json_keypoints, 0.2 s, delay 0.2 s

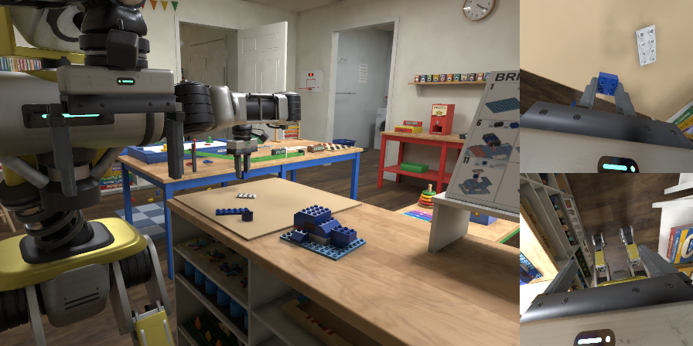R 278 20 1049, 0 0 -100, 0 -100 0, 110. L -266 585 868, 0 0 -100, 20 -98 0, 31. Base. Camera 676 -103 1144, -75 61 -23, 63 78 1
{"right": {"points": [277.9, 19.5, 1168.8, 277.9, 84.5, 1048.8, 278.0, -45.5, 1048.8]}, "left": {"points": [-266.4, 585.0, 988.2, -261.4, 560.5, 868.2, -271.3, 610.2, 868.3]}, "base": [0.0, 0.0, 0.000]}

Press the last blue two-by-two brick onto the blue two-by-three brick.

{"right": {"points": [278.4, 19.5, 1168.6, 278.4, 84.5, 1048.7, 278.4, -45.5, 1048.6]}, "left": {"points": [-167.7, 561.6, 1029.0, -165.9, 551.2, 909.1, -169.4, 571.2, 909.0]}, "base": [-0.2, 0.0, 0.000]}
